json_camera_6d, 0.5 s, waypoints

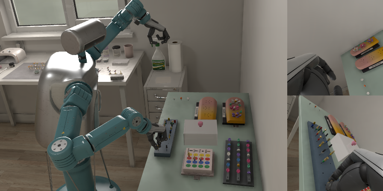R 62 211 1417, 14 87 48, 83 -36 42, 0, tips 15 36 125, 17 52 126, 6 43 73. L 78 -256 1690, 9 89 45, -99 12 -5, 8, tips 18 -31 106, 18 -63 108, 6 -43 74. Base. Camera 879, -9 -89 -45
{"right": {"position": [0.062, 0.211, 1.417], "rotation": [-0.540, -0.336, 0.772, 0.830, -0.364, 0.422], "gripper": 0.000, "thumb": [0.015, 0.036, 0.125], "index": [0.017, 0.052, 0.126], "middle": [0.006, 0.043, 0.073]}, "left": {"position": [0.078, -0.256, 1.690], "rotation": [0.099, 0.441, -0.892, -0.991, 0.123, -0.049], "gripper": 0.008, "thumb": [0.018, -0.031, 0.106], "index": [0.018, -0.063, 0.108], "middle": [0.006, -0.043, 0.074]}, "base": [0.000, 0.000, 0.000]}

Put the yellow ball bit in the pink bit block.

{"right": {"position": [0.061, 0.202, 1.412], "rotation": [-0.540, -0.338, 0.771, 0.830, -0.365, 0.421], "gripper": 0.000, "thumb": [0.015, 0.042, 0.123], "index": [0.017, 0.050, 0.124], "middle": [0.006, 0.043, 0.070]}, "left": {"position": [0.078, -0.256, 1.690], "rotation": [0.099, 0.441, -0.892, -0.991, 0.124, -0.049], "gripper": 0.008, "thumb": [0.018, -0.031, 0.106], "index": [0.018, -0.063, 0.108], "middle": [0.006, -0.043, 0.074]}, "base": [0.000, -0.001, 0.000]}
